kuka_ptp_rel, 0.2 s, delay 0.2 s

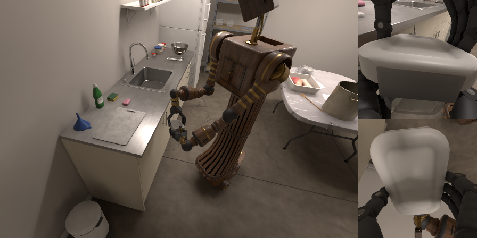R joints 1 -1 103 -152 94 21, 484 -117 938, 15 49 -86, -96 28 -1, 92, tips 0 -59 145, 23 50 146, 0 51 147, -23 51 146. L joints 30 -10 30 -117 86 151, 494 -93 890, -24 -92 -29, -97 26 0, 69, tips 0 42 144, 23 -46 147, 0 -45 146, -23 -9 142. Torso joints 932. Camera 1049 722 1844, -43 -63 -65, -85 52 7

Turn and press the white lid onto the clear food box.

R: PTP_REL {A1 0.35, A2 0.13, A3 -0.59, A4 0.11, A5 -0.18, A6 0.05}
R: GRIP(76.7)
R: SET_thumb({thumb_x 0.0, thumb_y -1.2, thumb_z 0.0})
R: SET_ring({ring_x 0.0, ring_y 1.4, ring_z 0.2})
L: PTP_REL {A1 1.31, A2 0.08, A3 -2.46, A4 0.26, A5 -0.47, A6 -0.95}
L: GRIP(53.6)
